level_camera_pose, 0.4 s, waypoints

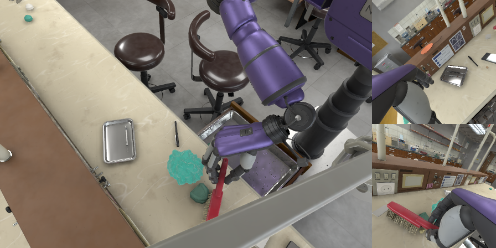R 144 864 339, -17 94 -30, -98 -12 17, 17, tips 26 59 217, 36 103 219, 7 101 219, -22 98 213, -48 100 192. L 669 729 -184, 1 100 0, 83 -1 55, 168, tips 26 19 216, 37 -183 218, 7 -183 219, -22 -184 213, -49 -181 180. Camera 945, 2 84 54, 100 -2 0
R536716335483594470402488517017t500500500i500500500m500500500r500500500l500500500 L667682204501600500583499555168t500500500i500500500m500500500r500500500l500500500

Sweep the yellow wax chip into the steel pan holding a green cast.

R539716346484594470402489517002t500522493i499485495m500494497r501497499 L667682204500600500583500555168
